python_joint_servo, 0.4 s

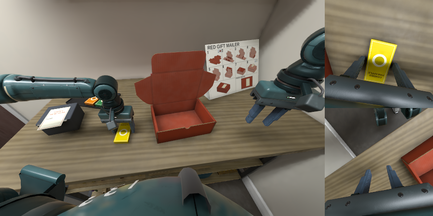R joints 121 56 -106 115 110 -91 58, 396 -230 146, 1 1 -100, 1 100 1, 40. L joints 104 63 -109 128 90 -81 77, 353 240 18, 1 0 -100, -23 97 0, 72. Torso joints 266. Base. Head 12 42. Camera 111 18 401, 73 16 -67, 21 -98 0
right.servo_j([2.119, 0.971, -1.852, 2.008, 1.917, -1.591, 1.009])
right.gripper.move(0.040)
left.servo_j([1.807, 1.108, -1.894, 2.239, 1.579, -1.415, 1.345])
left.gripper.move(0.072)
torso.move(0.266)
base.move(0.000, 0.000, 0.000)
head.move(0.211, 0.734)

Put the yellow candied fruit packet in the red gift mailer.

left.servo_j([1.801, 1.105, -1.895, 2.232, 1.583, -1.412, 1.341])
left.gripper.move(0.069)
head.move(0.210, 0.732)
